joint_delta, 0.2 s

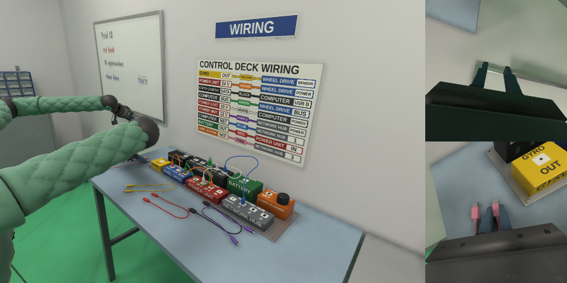R joints 99 -18 -112 79 55 -85 -65, 746 403 17, 75 -13 -65, -17 -98 0, 14. L joints 115 82 -110 114 54 -65 -119, 777 608 203, 70 27 -66, -36 93 0, 35. Torso joints 530. Base. Camera 299 -764 587, 60 73 -34, 78 -62 4

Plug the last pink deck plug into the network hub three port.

R505518519521505501515486 L498498500506496497507500
